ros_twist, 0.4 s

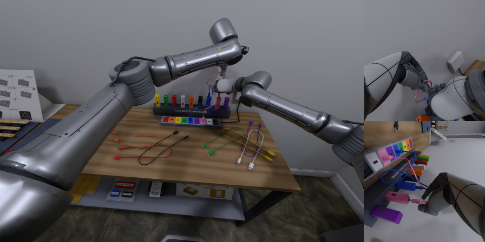R 812 -155 182, 81 0 -58, 3 100 4, 7, tips 16 34 135, 17 67 136, 7 47 80, -11 44 71. L 808 -153 279, 13 -4 -99, -94 31 -14, 0, tips 19 -47 123, 20 -57 124, 7 -49 68, -11 -47 60. Base. Head 4 42. Camera 140 4 557, 74 6 -68, 7 -100 0

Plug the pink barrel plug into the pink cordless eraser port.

right_twist: {linear: {x: 0.013, y: 0.003, z: -0.003}, angular: {x: 0.00, y: 0.00, z: 0.00}}
right_gripper: {position: 0.007}
right_thumb: {thumb_x: 0.000, thumb_y: 0.000, thumb_z: 0.000}
right_index: {index_x: 0.000, index_y: 0.000, index_z: 0.000}
right_middle: {middle_x: 0.000, middle_y: 0.000, middle_z: 0.000}
right_ring: {ring_x: 0.000, ring_y: 0.000, ring_z: 0.000}
left_twist: {linear: {x: 0.000, y: 0.000, z: 0.000}, angular: {x: 0.00, y: 0.00, z: 0.00}}
left_gripper: {position: 0.000}
left_thumb: {thumb_x: 0.000, thumb_y: 0.000, thumb_z: 0.000}
left_index: {index_x: 0.000, index_y: 0.000, index_z: 0.000}
left_middle: {middle_x: 0.000, middle_y: 0.000, middle_z: 0.000}
left_ring: {ring_x: 0.000, ring_y: 0.000, ring_z: 0.000}
cmd_vel: {linear: {x: 0.000, y: 0.000}, angular: {z: 0.000}}
head: {pan: 0.00, tilt: 0.00}
